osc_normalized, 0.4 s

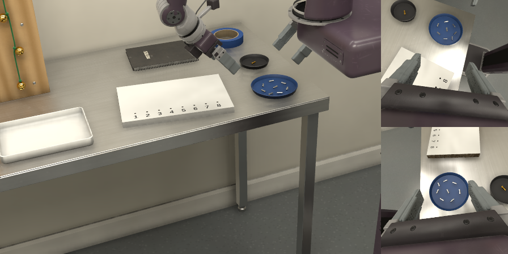R 401 79 110, -4 74 -67, 100 4 -1, 94. L 381 277 134, 8 -63 -78, -99 -13 0, 94. Camera -1006 836 855, 81 -26 -52, -34 -94 -6

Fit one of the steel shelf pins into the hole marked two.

[0.092, 0.033, -0.105, 0.015, -0.006, -0.036, 0.28, 0.000, 0.000, 0.000, 0.000, 0.000, 0.000, -1.00]
